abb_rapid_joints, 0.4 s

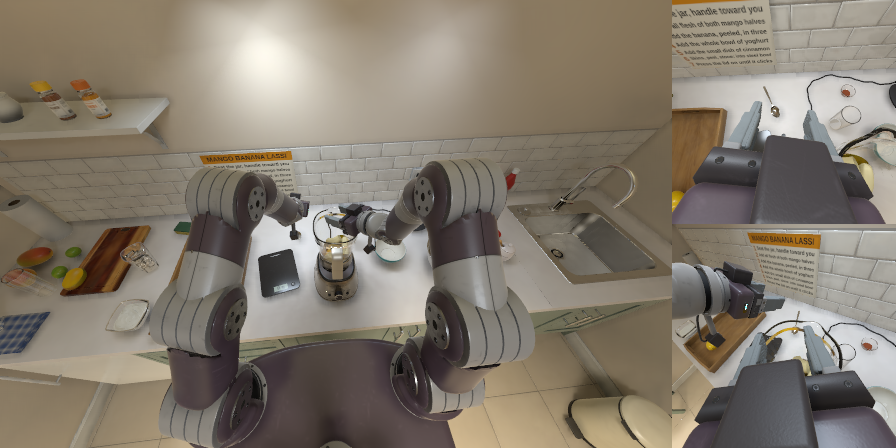R joints -1 12 31 115 -50 -49 19, 516 -55 1330, 69 59 -42, 64 -76 -1, 55. L joints -16 34 12 101 34 -21 -36, 624 77 1284, 78 -1 -62, -15 -97 -17, 61. Torso joints 991. Base. Head -6 49. Camera 21 -8 1863, 65 -6 -76, -10 -100 0
T_ROB_R: MoveAbsJ [-0.6,11.6,30.7,115.5,-49.9,-49.2,18.9], vmax, fine, tool0;
T_ROB_R: g_MoveTo 54.5;
T_ROB_L: MoveAbsJ [-15.7,33.6,12.1,101.4,34.5,-21.0,-35.8], vmax, fine, tool0;
T_ROB_L: g_MoveTo 61.1;
Set_torso [990.9];
Set_base [0.0,0.0,0.0];
Set_head [-5.5,49.4];

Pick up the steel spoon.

T_ROB_R: MoveAbsJ [4.8,7.5,26.8,117.6,-64.8,-51.9,21.8], vmax, fine, tool0;
T_ROB_R: g_MoveTo 51.5;
T_ROB_L: MoveAbsJ [-12.8,49.5,3.1,90.0,58.6,-15.2,-54.0], vmax, fine, tool0;
Set_base [0.0,0.1,0.0];
